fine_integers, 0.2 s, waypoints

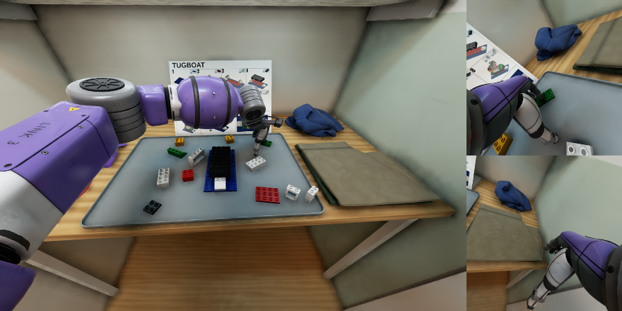R 513 -335 165, 0 0 -100, 99 -14 0, 96, tips 15 -12 123, 21 106 124, 4 106 125, -13 107 122. L 691 104 24, 1 0 -100, -100 10 -1, 53, tips 15 0 124, 15 -94 125, 6 -44 75, -10 -40 66. Base. Head 21 39. Camera 204 30 369, 72 27 -63, 35 -94 0
51305,-33493,16543,-23670,-20641,-46,9600,1495,-1205,12306,2111,10566,12424,395,10633,12532,-1254,10669,12162,69131,10371,2394,-21087,23232,-101,5332,1482,-28,12437,1511,-9359,12531,602,-4361,7461,-1000,-4017,6648,0,0,0,3604,6877

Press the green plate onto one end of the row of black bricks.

51305,-33495,16545,-23674,-20642,-40,9600,1492,-1200,12307,2113,10562,12425,393,10631,12533,-1256,10665,12164,68902,10394,2694,-21116,23250,-61,5339,1491,36,12411,1518,-9314,12539,604,-4363,7472,-1002,-4016,6659,-2,-3,0,3602,6877
